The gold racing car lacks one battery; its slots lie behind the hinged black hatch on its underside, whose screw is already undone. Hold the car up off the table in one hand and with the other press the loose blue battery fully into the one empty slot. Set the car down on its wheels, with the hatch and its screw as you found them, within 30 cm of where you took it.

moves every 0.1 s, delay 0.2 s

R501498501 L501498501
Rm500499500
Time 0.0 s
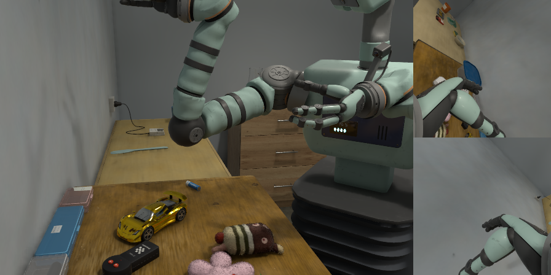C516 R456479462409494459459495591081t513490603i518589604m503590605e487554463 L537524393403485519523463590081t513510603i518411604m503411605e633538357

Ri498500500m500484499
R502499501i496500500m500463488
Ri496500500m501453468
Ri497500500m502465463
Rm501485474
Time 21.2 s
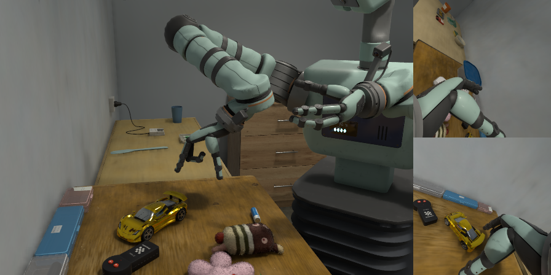C516 R492569426488597477408498540060t513490603i513587604m506536562e484498483 L537524393403486519523463590081t513510603i518411604m503411605e633538357

R467495500493514503500
R475508498495510502500
R483520496497506502500
R491522495
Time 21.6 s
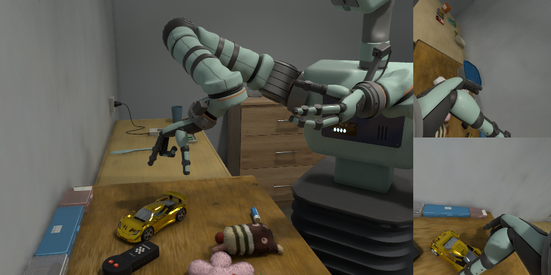C516 R478566426480593471418500557060t513489603i513587604m506536562e483499489 L537524393403486519523463590081t513510603i518411604m503411605e633538357

R497519496
R499515497499500500500
R500511499
R500505500
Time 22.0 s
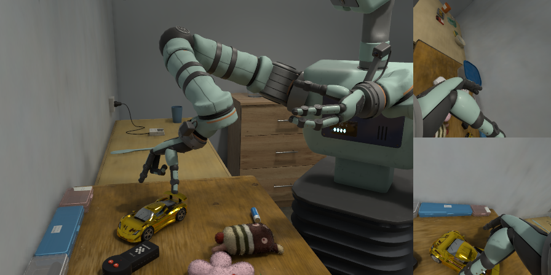C516 R472576424477592470421500561060t513489603i513587604m506536562e481505486 L537524393403486519523463590081t513510603i518411604m503411605e633538357

R501500500
hold
hold
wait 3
R501497500
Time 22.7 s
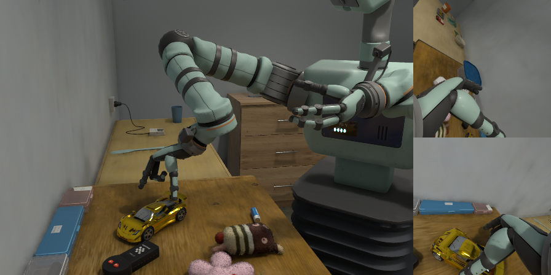C516 R472579423477592469421501561060t512489603i513587604m506536562e480507485 L537524393403486519523463590081t513510603i518411604m503411605e633538357

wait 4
Rm499500501
Ri502502499m499501511
Ri504502500m498510529
Ri504502500m498535539
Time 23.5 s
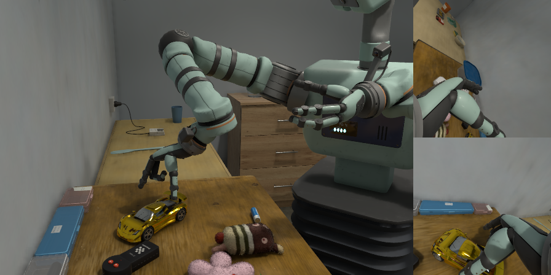C516 R472579423477592469421501561060t512489603i513587604m506536562e480507485 L537524393403486519523463590081t513510603i518411604m503411605e633538357

Ri503502499m499547529
Rm500541513
Ri501501500m501524502
Rm500510500
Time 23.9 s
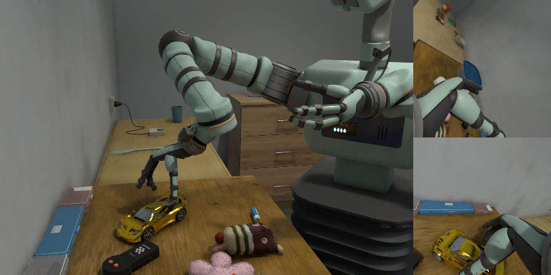C516 R472579423477592469421501561075t512489603i517588604m503566603e480507485 L537524393403486519523463590081t513510603i518411604m503411605e633538357

hold
hold
R499506498
R497515496
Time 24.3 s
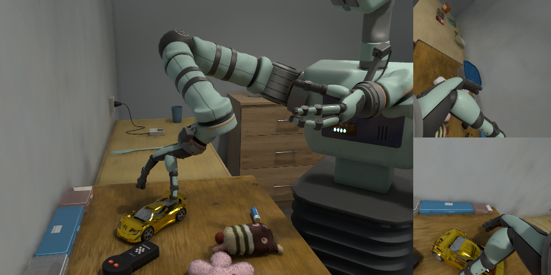C516 R472579423477592469421501561081t512489603i518590604m504589606e480507485 L537524393403486519523463590081t513510603i518411604m503411605e633538357

R496520495e497517490
R496521493500500501500e498518488
R497519494
R497515496
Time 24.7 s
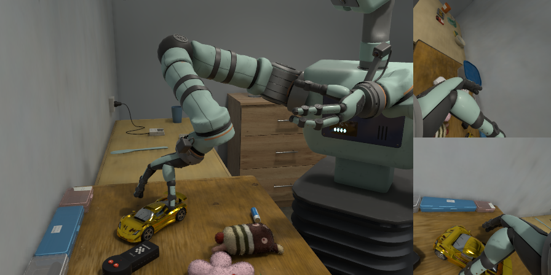C516 R471585421477592469421500561081t512489603i518589604m503590606e480511482 L537524393403486519523463590081t513510603i518411604m503411605e633538357

R498510497
R500507498
R500503500
hold
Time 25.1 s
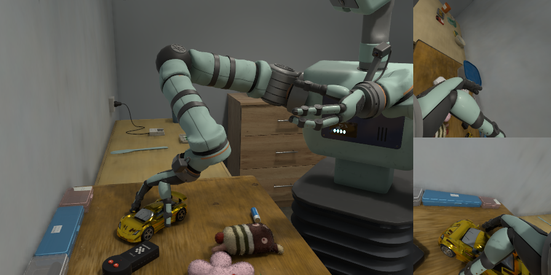C516 R469592419476592469421500561081t512489603i518589604m503590606e479516478 L537524393403486519523463590081t513510603i518411604m503411605e633538356

hold
R501498500
Rt500508502i500497501m500497500
Rt500511502i500495501m500495500
hold
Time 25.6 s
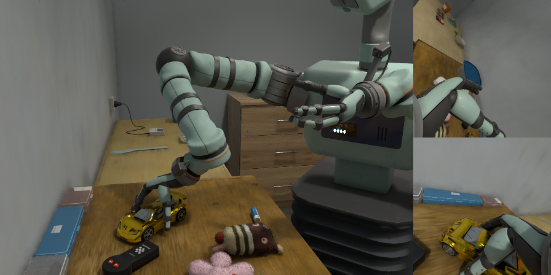C516 R469594419476592469421500561081t512489603i518589604m503589606e479517478 L537524393403486519523463590081t513510603i518411604m503411605e633538356

Ri500495500m500496500
Rt500504500i500495500m500496500
Rt500499500i500495500m500496500
Rt500498500i500495500m500496500
Ri500495500m500496500
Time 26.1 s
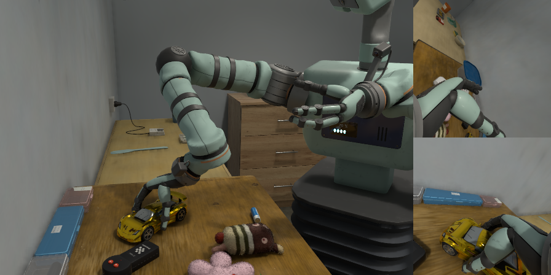C516 R469594418476592469421500561070t513500605i518581605m503583606e479517478 L537524393403486519523463590081t513510603i518411604m503411605e633538356

Ri500495500m500495500
Rt500499500i500501500m500495500
Ri500501500m500495500
Rm500495500
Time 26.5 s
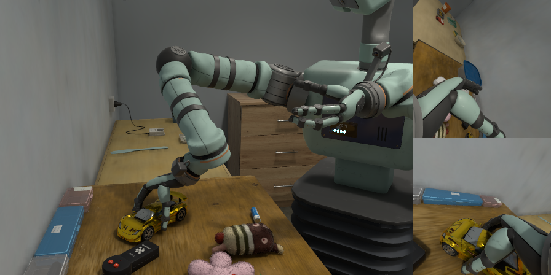C516 R468594419476592469421500561067t513498605i518576605m503578605e479517478 L537524393403486519523463590081t513510603i518411604m503411605e633538356

Rm500495500
Rt500509501i500494500m500497499
Rt501532499i500479499m500490498
Rt503552490i499467494m500483496
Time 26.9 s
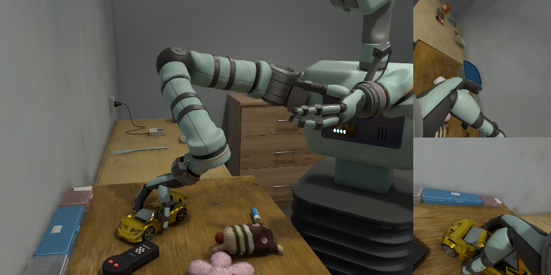C516 R469594419476592469421500561066t513497605i518577605m504573606e479517478 L537524393403486519523463590081t513510603i518411604m503411605e633538356

R501497501t505555485i499464492m500480495
R501491501t505554482i499463490m500477494
R501483501
R501474501t504552483i501462490
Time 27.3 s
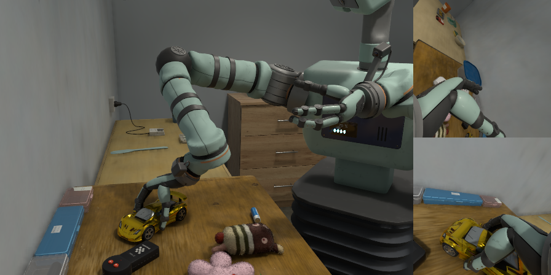C516 R469594418476592469421500561057t512503605i517573605m503573605e479517478 L537524393403486519523463590081t513510603i518411604m503411605e633538356

R502469501
R502479501
R501492501
hold
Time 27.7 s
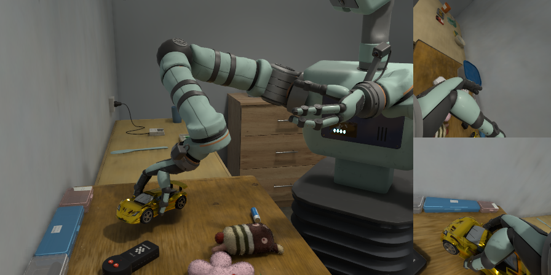C516 R469584419476592469421500561056t513504605i517573605m503572605e480511481 L537524393403486519523463590081t513510603i518411604m503411605e633538356

hold
hold
hold
Lm500501500
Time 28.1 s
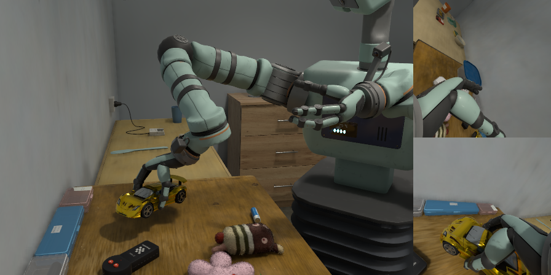C516 R468582419476592469421500561056t512504605i518573605m503572605e480510481 L537524393403486519523463590081t513510603i518411604m503411605e633538356

Li498500500m500513500
Li497500500m500540488
Li496500500m501546471
Li497500500m502534461
Lm502515470
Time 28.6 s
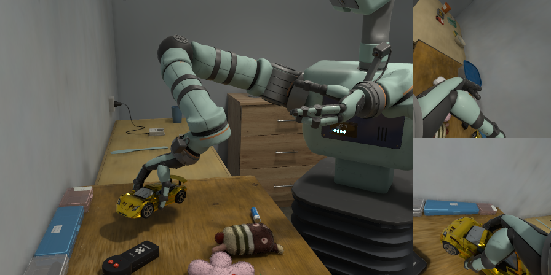C516 R468582419476592469421500561056t512504605i518573605m503572605e480510481 L537524393403486519523463590073t513510603i516411604m503440600e633538356

hold
Lm500501495
Lm500500498
R504495500499500498500 L501498500499501502500t500495501i499505501
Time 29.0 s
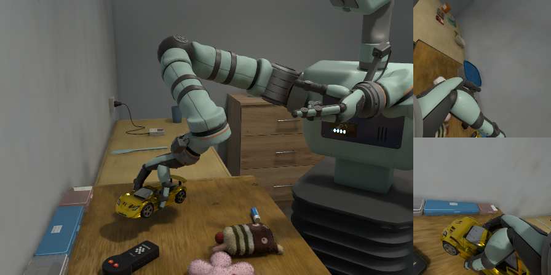C516 R469582419476592469421500561056t512504605i518573605m503572605e480510481 L537524393403486519523463590061t513510603i513411604m505463564e633538356

R509492499499500494500 L501498500498502504500t500491500i499510499
R514488498498501489500 L501498500497504507500t500489495i500512494
R519485497496502485500 L501498499496506510500t500487489i500513487
R523484497496502483500 L502498499494508511500t500488487i500510488
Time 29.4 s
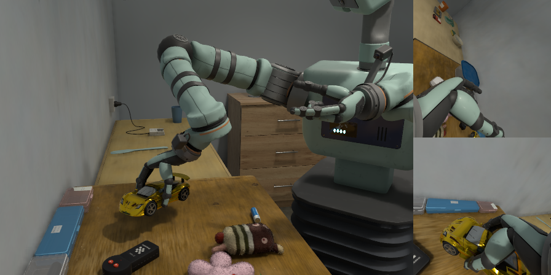C516 R471581418482593468421506561056t512504605i518573605m503572605e480510482 L536524393404482521526466590050t513504604i512420604m505463562e634539356

R524484497496502482500 L502498500493508511500t501489491i501510493
R524484497496502482500 L502498500493508510500t500489496i501510498
R523484497496502482500 L502499499492508509500t501490499i501505500
R523485498496501482500 L502499500490508509500t500496499i500505500
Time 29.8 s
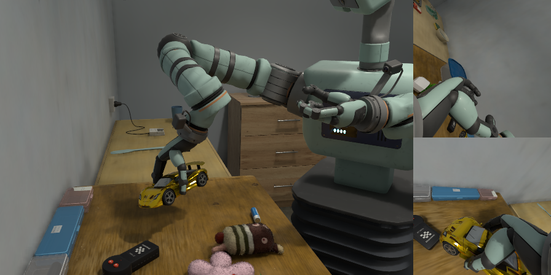C516 R481575416505592462428529563056t512504605i518573605m503572605e479509486 L537523393411469534541480589027t514488591i513435592m505463562e640545356

R524487498496501482500 L502499501490508508500i500504500
R523488497496502482500 L502499501489508506500
R523488497496502481500 L502499500488508506500t500499500
R522489498495502481500 L503500500488508505500t500499500i500502499
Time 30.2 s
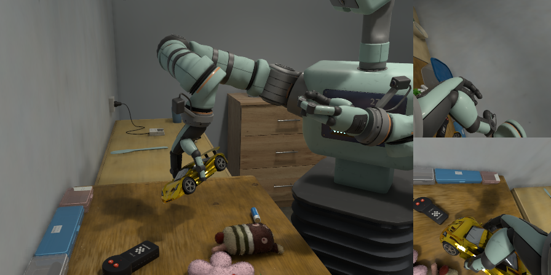C516 R491570415525587457438549562056t512504605i518573605m503572605e478510490 L537523393419465547552496585017t514482590i514441592m505463562e646549357

R521490498495502482500 L503501501488508503500t500493498i501507497m500500498
R522490498496502482500 L503501502488507502500t500499500i500501500m499500500
R522491498496502482500 L503501502487507502500t501499501i500498501m500500501
R521492498496501482500 L502502501486507501500m500500501
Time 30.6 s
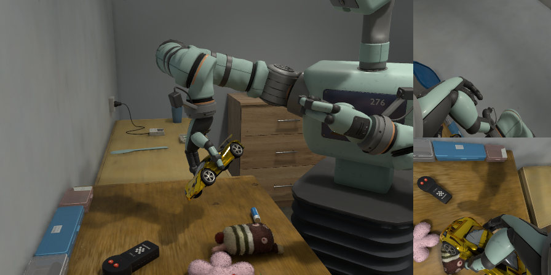C516 R502564413548572449459569559056t512504605i518573605m503572605e477513493 L538524393429471564563517576011t514479589i515446590m505463561e650551357

R520493498496501481500 L502503500487506500500
R519494498495502481500 L503503501487506499500
R518495499495502482500 L503503501486505499500
R517496499496502482500 L502504500486504498500
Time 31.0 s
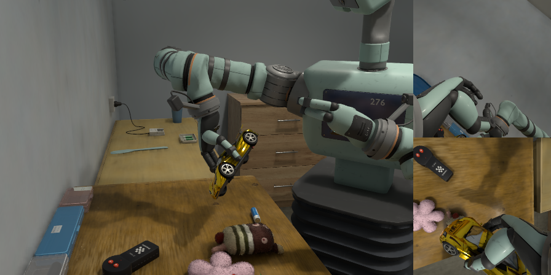C516 R510561411562556445478580556056t512504605i518573605m503572605e476517495 L539526394436483575569530566013t514479591i515443591m505463562e652555358

R517497499496502482500 L502504500486504497500
R516497499496502482500 L503504500486504496500
R514498499495502481500 L503505500487504496500
R514499499495501481500 L503505500487503495500
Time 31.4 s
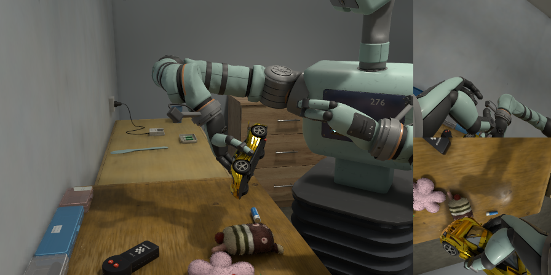C516 R519559410573530439506586550056t512504605i518573605m503572605e475523498 L540530393441504581575541552013t515479591i515443591m505463562e651562360

R513500499496501482500 L502505500486502495500
R512500500496502483500 L502505498486502494500
R512500500496502482500 L503505498487502493500
R511500500496502482500 L503506498487501493500
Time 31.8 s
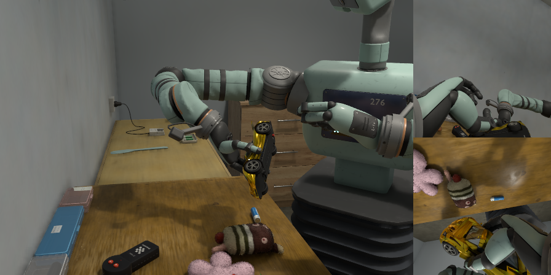C516 R525559409576505436531584544056t512504605i518573605m503572605e474531500 L541534393446525580580545540013t515479591i515443591m505463562e651559359

R511500499495502482500 L503506498487500493500
R510500499495502482500 L503506497487500492500
R509501500496502483500 L503506496487500492500
R509501500496502483500 L503506496488499492500
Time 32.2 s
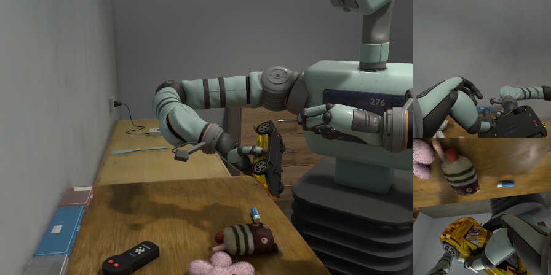C516 R529558408572479434555575537056t512504605i518573605m503572605e474541502 L542538391451546574585543530013t515479591i515443591m505463562e653550357

R508500500496502482500 L504506496488498491500
R507500500496502482500 L503506496488498491500
R507501500496502482500 L502508499488498491500
R507501500495502483500 L498513506489498493500
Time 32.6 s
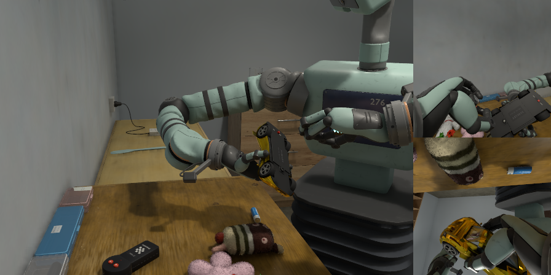C516 R532558408563460434572562531056t512504605i518573605m503572605e476553503 L543541389456563564589538524013t515479591i515443591m505463562e654540356

R508500501495502483500 L492519517490498495500
R507499501496501484500e512525498 L489519522492498496500
R505499500497501488500 L491515520495498498500
R503499500499501493500 L495509514497499500500
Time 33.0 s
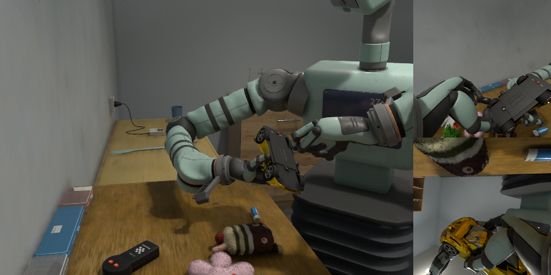C516 R534559407545438436588540524056t512504605i518573605m503572605e481567503 L540550392462578550593531521013t515479591i515443591m505463562e650532355

R502499500500500497500 L499503506
R502498500 L501499502
hold
hold
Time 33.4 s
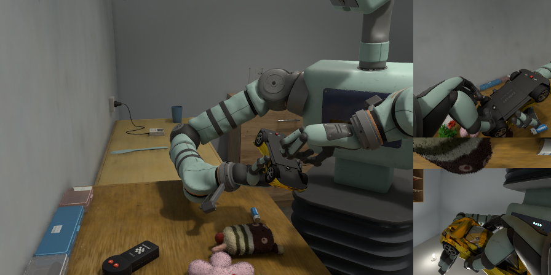C516 R535559407539433437592531523056t512504605i518573605m503572605e484573503 L538553397462580546593531521013t515479591i515443591m505463562e646532355

hold
hold
Rt506552483i499463490 L502498502
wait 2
L501498501
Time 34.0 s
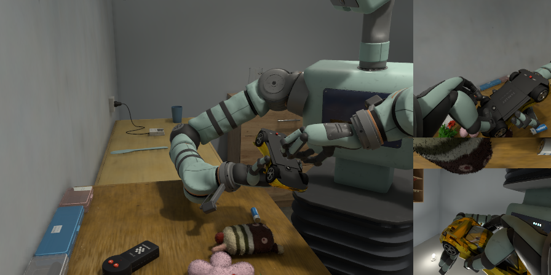C516 R535559407539433437592532523056t513504604i517573605m503572605e484573503 L538553397462580546592531521013t515479591i515443591m505463562e646532355

hold
L500499502500500499500
Rt502552484 L498505505499500498500
L495510507499501497500
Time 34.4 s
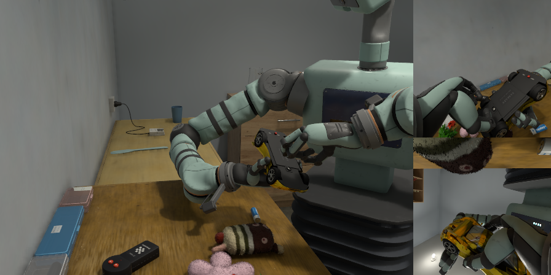C516 R535559407539433437592532523056t515504604i516573605m503572605e484573503 L538553397462580546593531521013t515479591i515443591m505463562e646532355

L495510507
L496508506
L498505505
R502498501 L499504504
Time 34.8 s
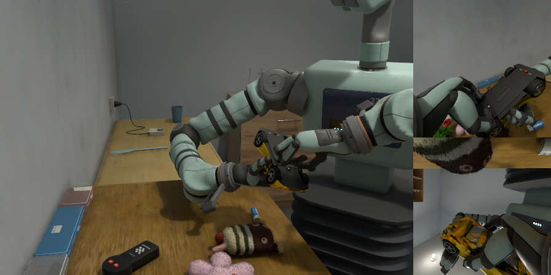C516 R535559407539433437592532523056t514504605i516573605m503572605e484573503 L536557399465582546594528520013t515479591i515443591m505463562e642533355

Rt501552484
L501500502500500499500
L501499501i499499500
hold
